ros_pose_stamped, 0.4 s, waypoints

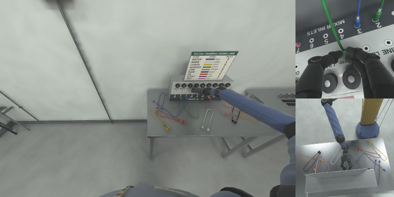R 1010 -565 1037, 79 -3 -61, 24 94 26, 8, tips 0 -18 177, 15 13 177, -15 11 177. Base. Camera 136 -10 1748, 73 -1 -68, -1 -100 0
pose: {position: {x: 1.0103, y: -0.5650, z: 1.0369}, orientation: {x: 0.167, y: 0.882, z: 0.065, w: 0.436}}
gripper: {position: 0.0076}
thumb: {thumb_x: 0.0000, thumb_y: -0.0180, thumb_z: 0.1771}
index: {index_x: 0.0152, index_y: 0.0129, index_z: 0.1768}
middle: {middle_x: -0.0152, middle_y: 0.0113, middle_z: 0.1771}
base: {forward: 0.0000, left: 0.0000, turn_left: 0.000}

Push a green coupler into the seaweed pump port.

pose: {position: {x: 1.0118, y: -0.5656, z: 1.0352}, orientation: {x: 0.169, y: 0.880, z: 0.065, w: 0.439}}
gripper: {position: 0.0083}
thumb: {thumb_x: 0.0000, thumb_y: -0.0191, thumb_z: 0.1771}
index: {index_x: 0.0152, index_y: 0.0141, index_z: 0.1770}
middle: {middle_x: -0.0152, middle_y: 0.0124, middle_z: 0.1772}
base: {forward: 0.0003, left: 0.0000, turn_left: 0.000}
